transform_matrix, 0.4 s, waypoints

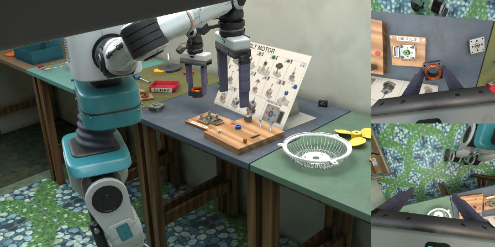R 331 -386 319, 0 0 -100, 0 100 0, 128. L 451 278 103, 0 1 -100, -57 82 1, 59. Base. Camera -156 -1532 771, 27 88 -39, 95 -31 -6
right matrix: -1.000 -0.002 0.000 0.331 -0.002 1.000 -0.001 -0.386 0.000 -0.001 -1.000 0.319; gripper: 0.128
left matrix: -0.821 -0.571 0.001 0.451 -0.571 0.821 0.007 0.278 -0.005 0.005 -1.000 0.103; gripper: 0.059
base: 0.000 0.000 0.000

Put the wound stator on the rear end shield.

right matrix: -1.000 -0.002 0.001 0.330 -0.002 1.000 0.001 -0.386 -0.001 0.001 -1.000 0.319
left matrix: -0.914 -0.406 0.001 0.452 -0.406 0.914 0.000 0.170 -0.001 0.000 -1.000 0.107; gripper: 0.048
